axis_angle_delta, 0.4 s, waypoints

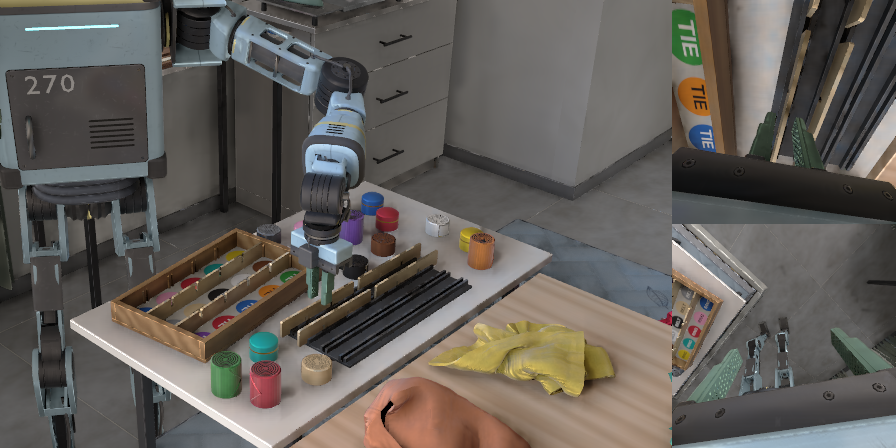R 386 -197 370, 0 0 -100, 0 -100 0, 110. L 495 402 52, 0 0 -100, 82 57 0, 22. Base. Camera 2035 0 1025, -86 24 -46, 25 97 3

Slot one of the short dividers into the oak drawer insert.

right position: 0.0 0.0 0.1
left position: 0.2 -0.3 -1.7; rotation: 0.31 0.25 -0.92 0.6
base: 0.0 0.0 0.0
